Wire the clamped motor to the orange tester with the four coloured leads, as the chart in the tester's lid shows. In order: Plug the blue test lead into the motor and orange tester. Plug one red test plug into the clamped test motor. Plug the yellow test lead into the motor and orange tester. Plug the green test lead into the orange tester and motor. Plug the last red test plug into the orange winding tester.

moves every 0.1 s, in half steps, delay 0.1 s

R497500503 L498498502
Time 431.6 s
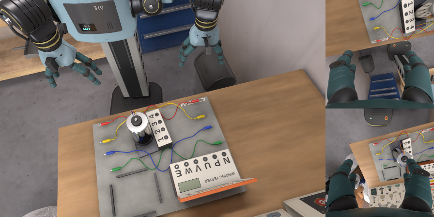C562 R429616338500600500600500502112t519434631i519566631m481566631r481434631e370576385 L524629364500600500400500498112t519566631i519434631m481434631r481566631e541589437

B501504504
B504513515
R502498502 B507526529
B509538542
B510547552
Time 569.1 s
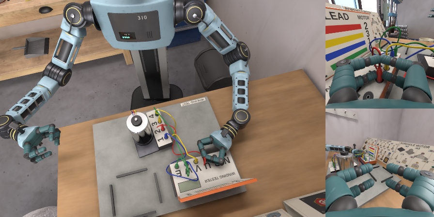C562 R400658298593498463463490408023t519480609i519520609m481520609r481480609e370674390 L526688293429509430430503571000t519506609i519496609m481488608r481511608e572675407

hold
L500508502
L499498504500500500500i500517483r500483486
L499496504t500492492i500511489m500513490r500488491
Lt500503497i500498496m500503497r500498497
Lt500510500i500488500m500495501r500506501
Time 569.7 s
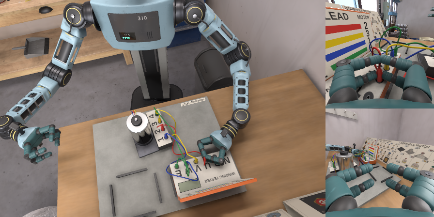C562 R400658297593499463463490408023t519480609i519520609m481520609r481480609e370675390 L526688293429510430430503571000t519506609i519496609m481488608r481511608e573674408

Lt500511501i500487501m500494501r500507501
Lm500494501
hold
Lm500499500r500501500
hold
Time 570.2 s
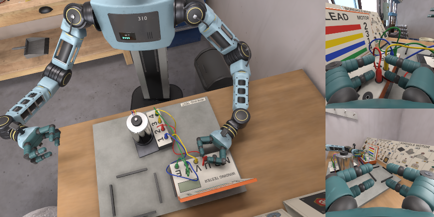C562 R400658297593498463463490408023t519480609i519520609m481520609r481480609e370675390 L526688293429509430430503571018t519517609i519482609m481482609r481518609e573674408

L506496507
L511494512
L521490522
L532484532
L544478541
L553470545t500502500i500498500m500499500r500502500
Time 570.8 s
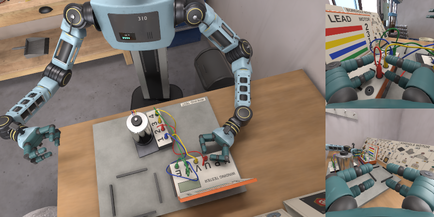C562 R400658297593498463463490408023t519480609i519520609m481520609r481480609e370675390 L530686297429509430430503571019t519517609i519482609m481482609r481518609e576672413

L565462551e526480550
L577452552e520486553
L589448558e519484555
L595448558e512492553
L600454561
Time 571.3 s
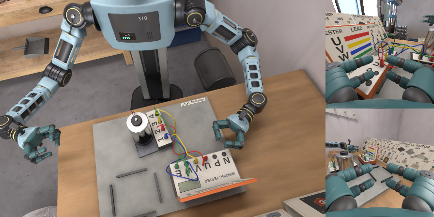C562 R400658297593498463463490408023t519480609i519520609m481520609r481480609e370675390 L545677308429510430430503571022t519519609i519480609m481481609r481520609e582668425

L602462563
L602470563
L595478558
L576486546
L553492533
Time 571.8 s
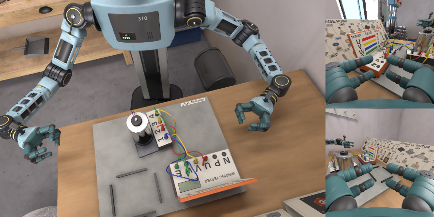C562 R400658298593498463463490408023t519480609i519520609m481520609r481480609e370675390 L565671320429510430430503571022t519519609i519480609m481481609r481520609e583666432

L529496520
hold
hold
L500498502
hold
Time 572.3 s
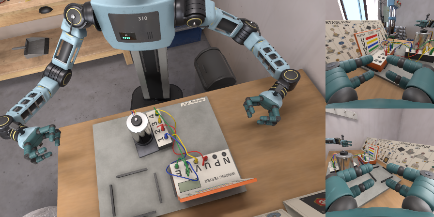C562 R400658297593498463463490408023t519480609i519520609m481520609r481480609e370675390 L572670324429509430430503571022t519519609i519480609m481481609r481520609e582666434

hold
hold
hold
hold
hold
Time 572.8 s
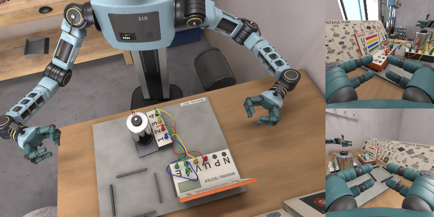C562 R400658297593499463463490408023t519480609i519520609m481520609r481480609e370675390 L572670324429509430430503571022t519519609i519480609m481481609r481520609e582666434

hold
hold
hold
hold
hold
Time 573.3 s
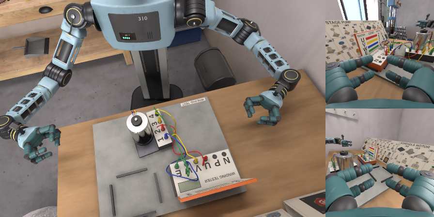C562 R400658297593499463463490408023t519480609i519520609m481520609r481480609e370675390 L572670324429509430430503571022t519519609i519480609m481481609r481520609e582666434

done
